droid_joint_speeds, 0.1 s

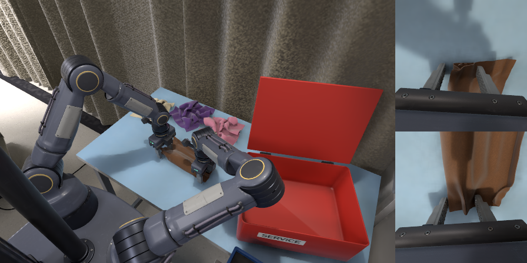R joints 29 52 51 108 -70 65 -31, 448 -155 14, 3 0 -100, 100 1 3, 51. L joints -33 49 -18 100 -9 39 110, 462 56 14, 2 0 -100, 99 -13 2, 58. Torso joints 516. Base. Camera -55 -451 868, 58 38 -72, 55 -84 0

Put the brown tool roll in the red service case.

[-0.01, 0.02, -0.01, -0.01, -0.01, -0.01, 0.00, 0.58, 0.00, 0.02, 0.00, 0.00, 0.00, -0.01, 0.00, 0.53, -0.001, 0.000, 0.000, 0.00]
